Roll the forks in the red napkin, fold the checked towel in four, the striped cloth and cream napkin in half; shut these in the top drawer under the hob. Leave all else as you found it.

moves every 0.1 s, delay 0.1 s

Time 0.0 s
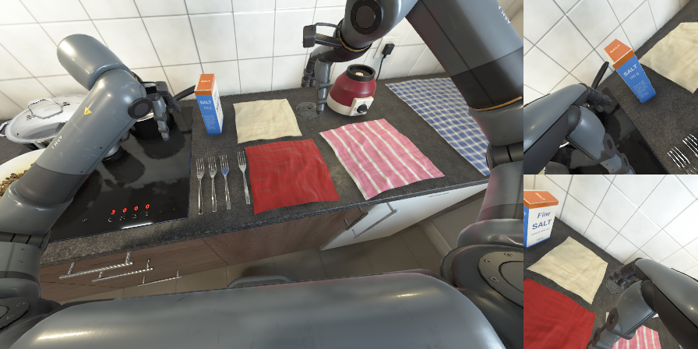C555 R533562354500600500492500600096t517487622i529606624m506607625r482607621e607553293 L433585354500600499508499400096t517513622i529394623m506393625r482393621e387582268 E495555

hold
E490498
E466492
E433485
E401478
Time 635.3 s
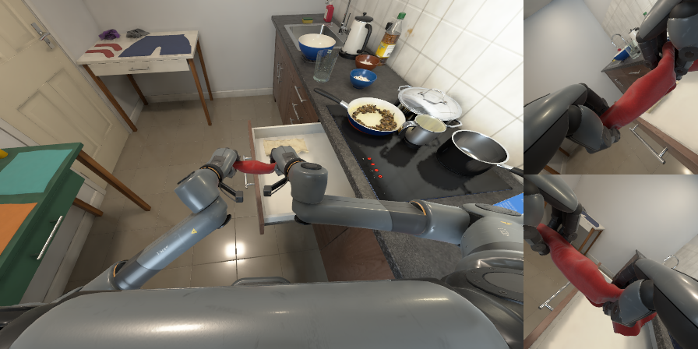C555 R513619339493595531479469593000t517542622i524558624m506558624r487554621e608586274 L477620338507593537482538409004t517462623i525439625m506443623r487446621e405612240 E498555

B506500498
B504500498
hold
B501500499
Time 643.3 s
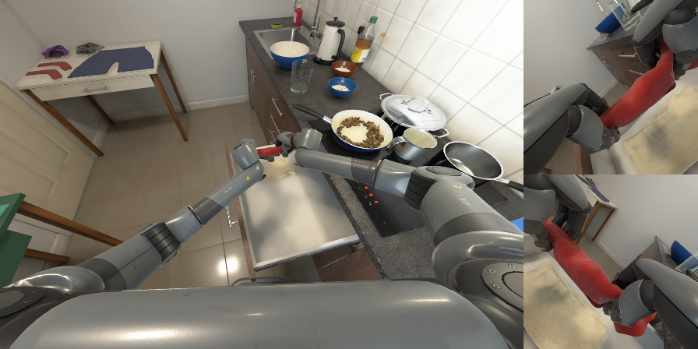C555 R523654391493599513456485589000t517542621i524558624m506558624r487554621e591582295 L489655380499598518504518402004t518462623i525439625m506443623r487446621e436612274 E498555

R498525509497500498500 L497526510497500499500e506492512
R498523506 L499523507e509496507
R499521505499500499500 L499521505498501500500
R499521504498500499500 L500520504
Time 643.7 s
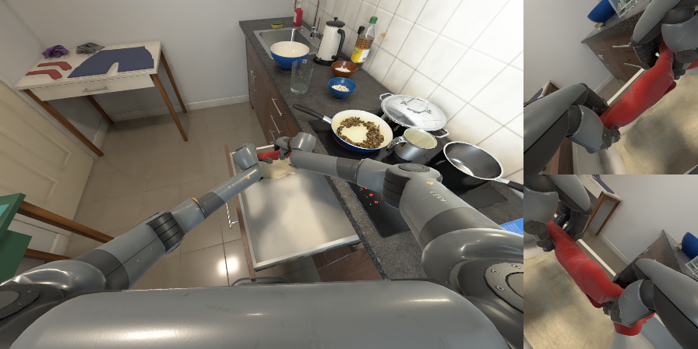C555 R523666395495599509456490589000t517542621i524558624m506558624r487554621e581585299 L488667385499599514504514401004t518462623i525439625m506443623r487446621e439608280 E498555

R499518504498500499500 L500519504498500500500
R498516502498500499500 L499517502498500500500
R499509501 L499509500
hold
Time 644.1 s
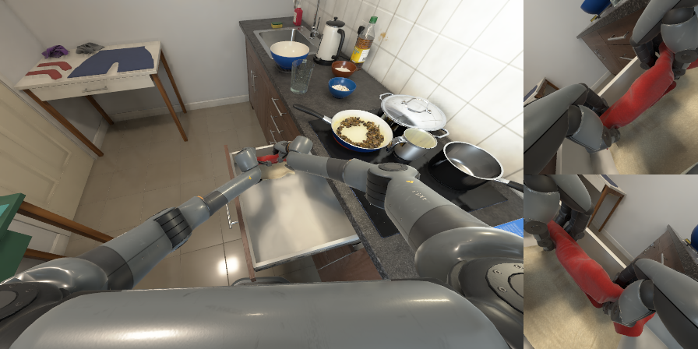C555 R522674396496600506455493589000t517542621i524558624m506558624r487554621e573587301 L488675386499599510504510401004t518462623i525439625m506443623r487446621e443607282 E498555

hold
hold
hold
L500500500
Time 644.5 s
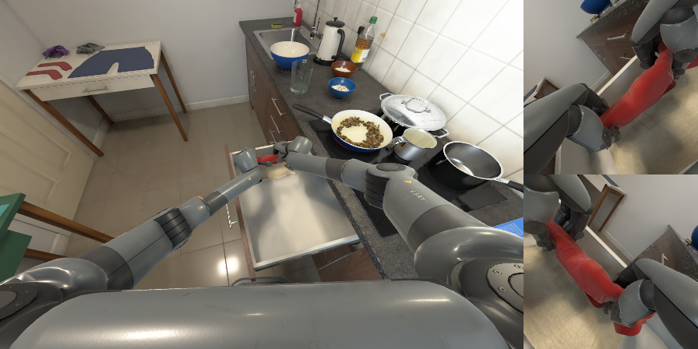C555 R522674396496600506456493589000t517542621i524558624m506558624r487554621e572587301 L488675386499599511504511401004t518462623i525439625m506443623r487446621e443607282 E498555

hold
hold
hold
hold
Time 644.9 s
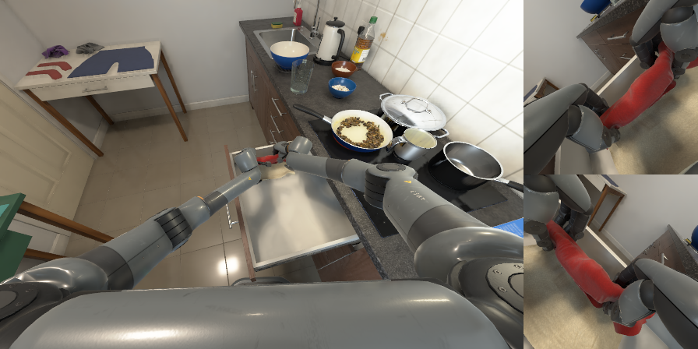C555 R522674396497600506456493589000t517542621i524558624m506558624r487554621e572587301 L488675386499599511504511401004t518462623i525439625m506443623r487446621e443607282 E498555

hold
hold
hold
hold
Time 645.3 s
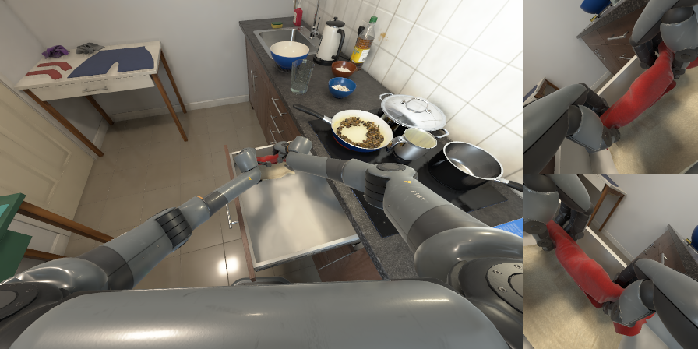C555 R522674396497600506456493589000t517542621i524558624m506558624r487554621e572587301 L488675386499599511504511401004t518462623i525439625m506443623r487446621e443607282 E498555

hold
hold
hold
hold
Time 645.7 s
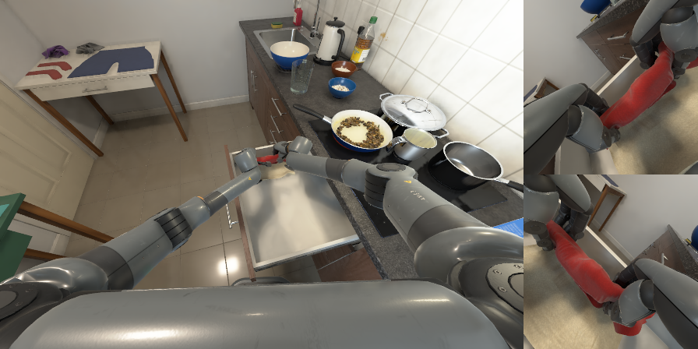C555 R522674396497600506456493589000t517542621i524558624m506558624r487554621e572587301 L488675386499599511504511401004t518462623i525439625m506443623r487446621e443607282 E498555

hold
hold
hold
hold
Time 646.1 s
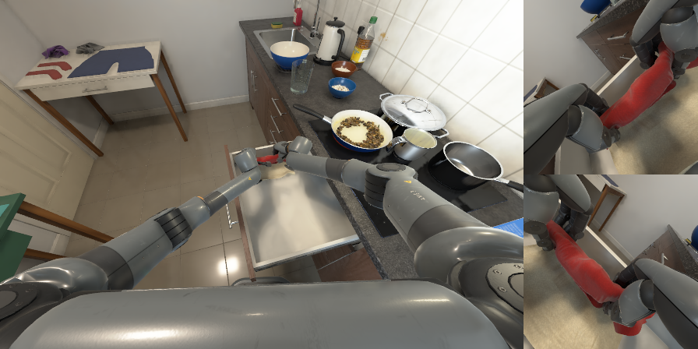C555 R522674396497600506456493589000t517542621i524558624m506558624r487554621e572587301 L488675386499599511504511401004t518462623i525439625m506443623r487446621e443607282 E498555

hold
hold
hold
hold
